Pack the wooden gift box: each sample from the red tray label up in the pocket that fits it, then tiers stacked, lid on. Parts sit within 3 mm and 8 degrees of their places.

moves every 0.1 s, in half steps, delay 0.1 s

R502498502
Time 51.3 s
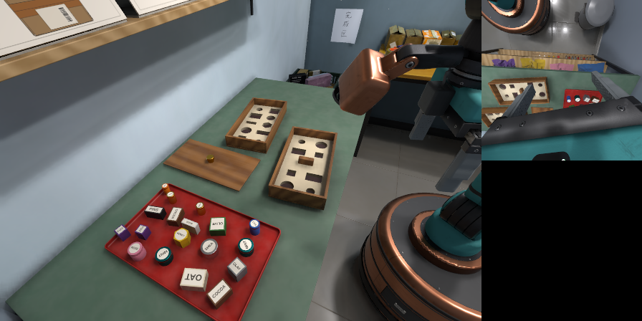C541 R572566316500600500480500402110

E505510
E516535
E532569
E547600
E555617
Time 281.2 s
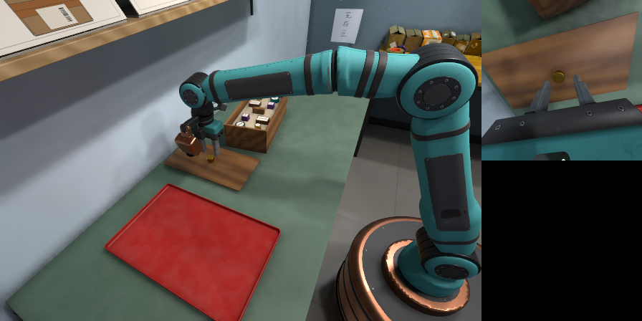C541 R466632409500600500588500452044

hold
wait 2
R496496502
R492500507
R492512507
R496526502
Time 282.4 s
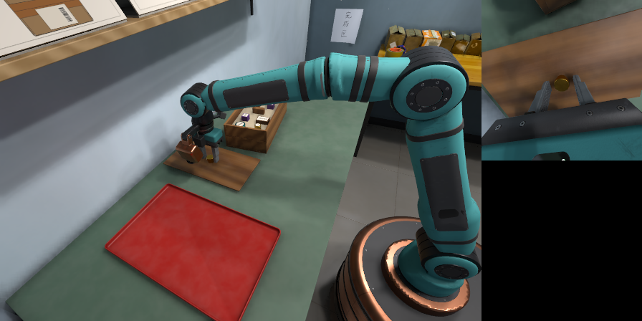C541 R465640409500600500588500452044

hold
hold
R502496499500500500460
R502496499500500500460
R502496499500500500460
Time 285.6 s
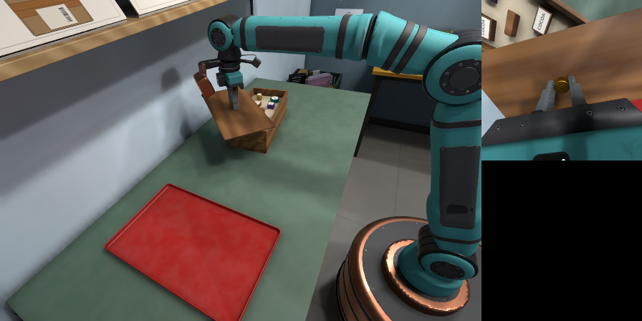C541 R491601435500600500526499403027

R540494550502542500500
R538494551502542500500
R537494554502542500500
R536494557500542500500
R534496561500542500500
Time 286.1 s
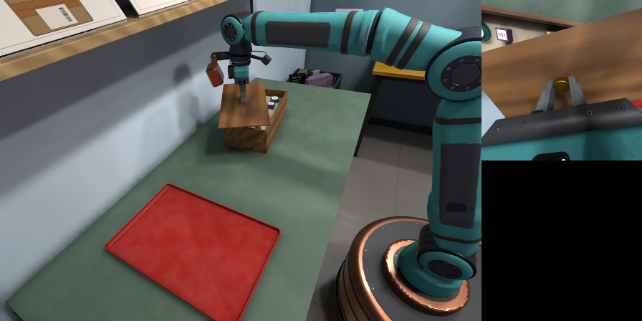C541 R499601447500600500493500400027

R533502561500540500500
R531510560502536500500
R525520554502528500500
R521524548502518499500
R515526537
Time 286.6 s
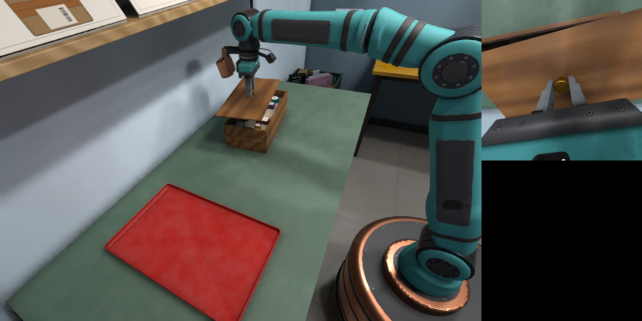C541 R506604460500600500466500406027

R512524525500504500500
R508520514
R504516505
R502514499
R501510497
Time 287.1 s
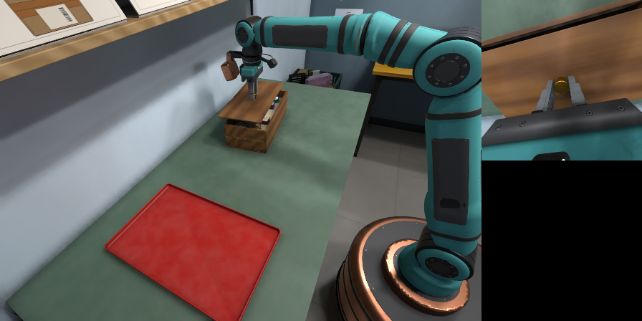C541 R507610465500600500463500407027

R501504497
hold
hold
hold
R512496493
R522498489
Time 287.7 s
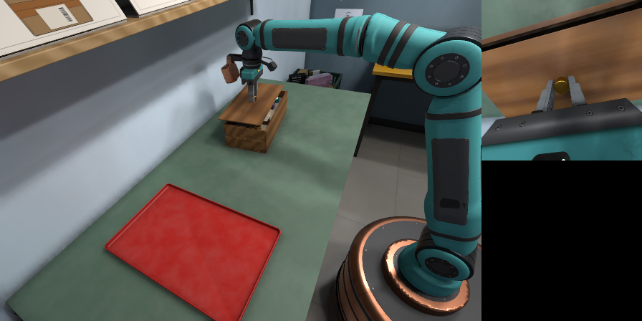C541 R507611465500600500463500407027

R527500487
R525502488
R517504493
R509506496
R506506498
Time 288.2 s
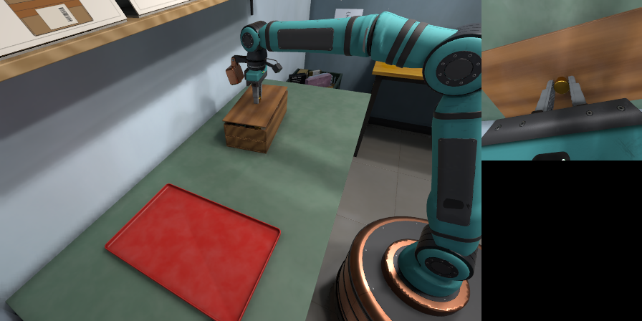C541 R512613463500600500463500407027

R503506497
R503504497
R501504497
R501502497500498500500
R501500497
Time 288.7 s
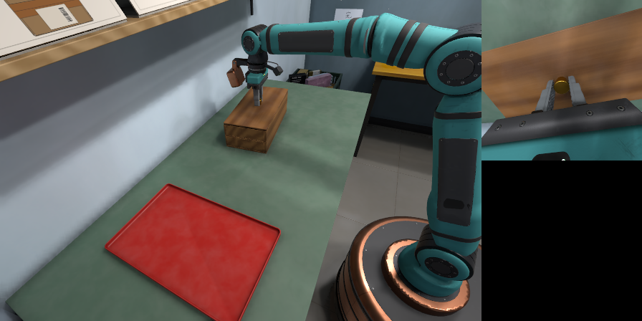C541 R512616463500600500463500407027

R501498497
hold
hold
R501498497500500500513
hold
hold
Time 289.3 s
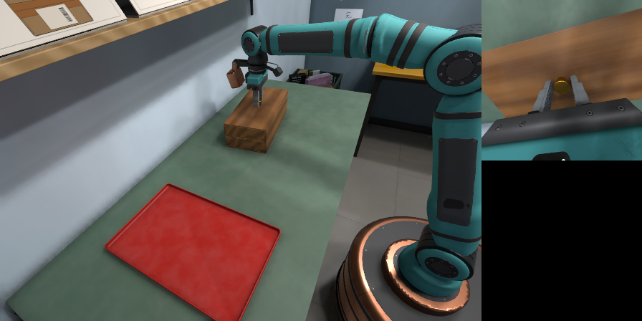C541 R512616463500600500463500407040

hold
R502494499
R504484499
R504468499
R503452497
R508436493
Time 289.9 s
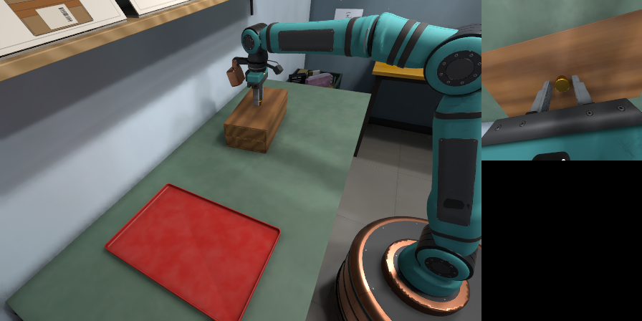C541 R512612463500600500464500407040

R521424483
R543430468
R567454452
R582480442
R589490437
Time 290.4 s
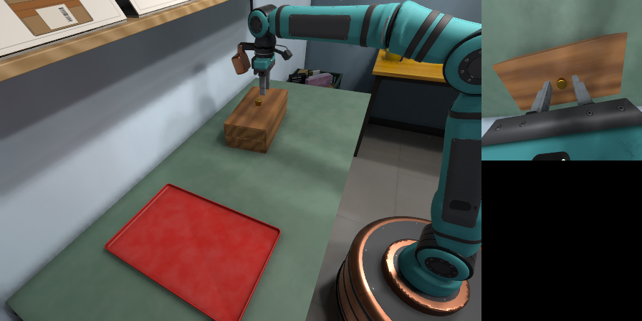C541 R522601456500600500464500407040

R581484443
R563472454
R542472471
R522480485
hold
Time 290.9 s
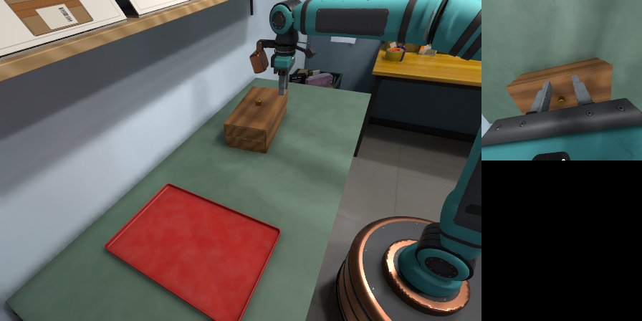C541 R535596448500600500464500407040

R501496497
hold
hold
hold
hold
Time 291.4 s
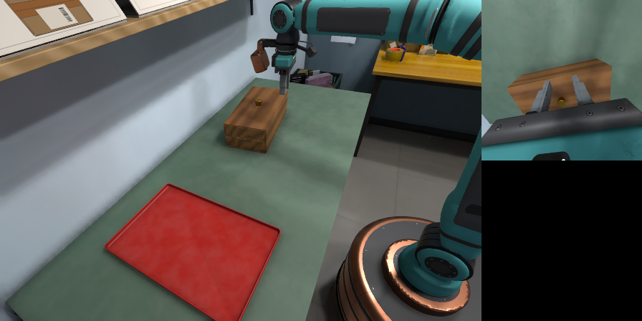C541 R535596448500600500464500407040

hold
hold
hold
hold
hold
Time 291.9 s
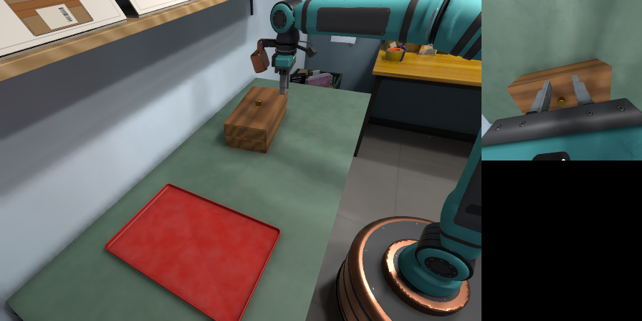C541 R535596448500600500464500407040

done
